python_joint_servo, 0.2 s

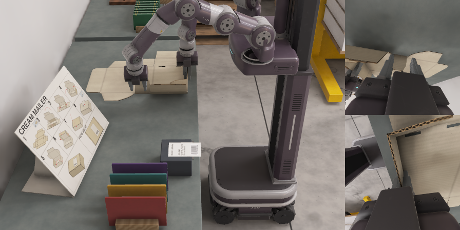R joints -36 34 29 103 -1 15 -52, 344 17 31, 0 -1 -100, 100 -1 0, 7. L joints 10 65 -13 85 30 51 59, 554 188 89, 0 -40 -92, 100 0 0, 46. Torso joints 708. Base. Camera 357 1808 1103, 3 -81 -58, -100 -1 -3
right.servo_j([-0.630, 0.586, 0.499, 1.791, -0.016, 0.268, -0.916])
right.gripper.move(0.007)
left.servo_j([0.173, 1.133, -0.230, 1.490, 0.526, 0.896, 1.029])
left.gripper.move(0.046)
torso.move(0.708)
base.move(0.000, 0.000, 0.000)

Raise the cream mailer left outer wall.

right.servo_j([-0.628, 0.584, 0.512, 1.780, -0.001, 0.275, -0.934])
right.gripper.move(0.000)
left.servo_j([-0.032, 1.073, -0.236, 1.503, 0.197, 0.820, 1.469])
left.gripper.move(0.070)
